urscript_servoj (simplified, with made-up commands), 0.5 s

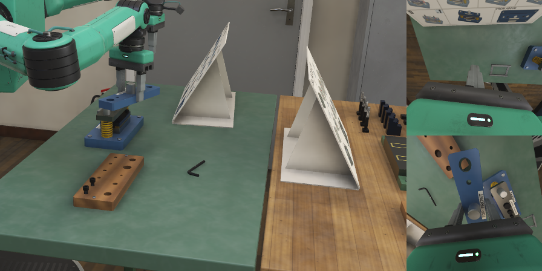R joints 90 53 -81 126 -85 98 15, 454 -215 159, 0 -1 -100, -85 53 0, 50. L joints 100 59 -90 121 99 -95 46, 482 262 182, 0 0 -100, -30 -96 0, 0. Torso joints 619. Base. Camera 589 -1694 582, 4 94 -34, 100 -2 5
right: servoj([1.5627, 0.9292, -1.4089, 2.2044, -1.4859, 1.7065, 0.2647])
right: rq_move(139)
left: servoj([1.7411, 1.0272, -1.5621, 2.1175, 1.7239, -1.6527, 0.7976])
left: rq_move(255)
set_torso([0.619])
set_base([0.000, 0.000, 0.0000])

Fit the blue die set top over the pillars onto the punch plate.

right: servoj([1.5984, 0.6390, -1.3714, 2.2490, -1.4214, 1.7242, 0.2844])
right: rq_move(162)
left: servoj([1.7412, 1.0279, -1.5619, 2.1195, 1.7235, -1.6521, 0.7989])
